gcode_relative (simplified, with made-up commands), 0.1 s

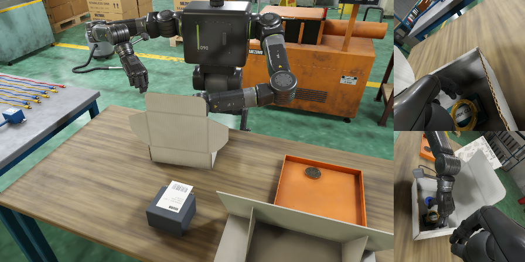R 361 -230 245, 0 0 -100, 62 78 0, 0, tips 15 40 125, 24 51 125, 6 51 125, -10 40 66, -21 39 60. L 417 -87 33, -1 0 -100, -27 96 0, 73, tips 15 -3 124, 24 -90 126, 6 -91 126, -10 -40 66, -21 -39 60. Base. Camera 1300 259 778, -78 -23 -59, -25 97 -4

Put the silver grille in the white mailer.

T1 M100 (thumb) 0.4 5.7 -2.3
T1 M100 (index) -0.5 -2.2 -0.8
T1 M100 (middle) -0.5 -3.2 -1.8
T1 M100 (ring) 0.0 -0.1 -1.5
T1 M100 (little) 0.3 0.1 -2.0
T2 G91 G1 X-0.4 Y0.1 Z11.1 A0.0 B0.0 C0.0 S72.7
